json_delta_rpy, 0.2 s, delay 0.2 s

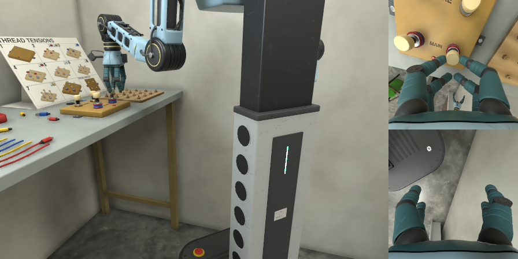R 134 -260 528, 22 -1 -98, 88 -42 20, 112, tips 19 -66 131, 19 66 131, -19 66 131, -19 -66 131. L 360 351 918, 0 1 -100, 90 -44 -1, 20, tips 19 17 131, 19 -19 131, -19 -10 128, -19 9 128. Base. Camera -653 503 1076, 86 -40 -31, -42 -91 -1

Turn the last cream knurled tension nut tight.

{"left": {"position": {"x": -3.0, "y": 7.9, "z": 0.6}, "rotation": {"roll": -0.1, "pitch": 0.1, "yaw": -24.6}, "grip": 0.04, "thumb": {"thumb_x": 0.0, "thumb_y": -1.0, "thumb_z": -1.0}, "index": {"index_x": 0.0, "index_y": 1.3, "index_z": -1.0}, "middle": {"middle_x": 0.0, "middle_y": 1.5, "middle_z": -1.5}, "ring": {"ring_x": 0.0, "ring_y": -1.5, "ring_z": -1.5}}}
